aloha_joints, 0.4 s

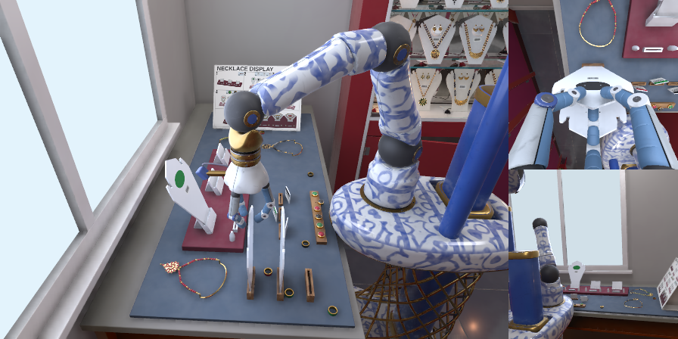R joints -44 24 -14 87 6 70 148, 464 266 1108, 0 0 -100, -50 -87 0, 27, tips 0 -21 147, 18 11 147, -19 11 146. Torso joints 585. Base. Camera 412 826 1602, 5 -83 -55, -100 -6 -1
[-0.767, 0.423, -0.252, 1.515, 0.110, 1.222, 2.590, 0.19, 0.000, -0.021, 0.147, 0.018, 0.011, 0.147, -0.019, 0.011, 0.146, 0.585, 0.000, 0.000, 0.000]

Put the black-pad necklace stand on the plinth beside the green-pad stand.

[-0.767, 0.423, -0.252, 1.516, 0.109, 1.221, 2.590, 0.12, 0.000, -0.016, 0.147, 0.014, 0.008, 0.147, -0.015, 0.009, 0.146, 0.585, 0.000, 0.000, 0.000]
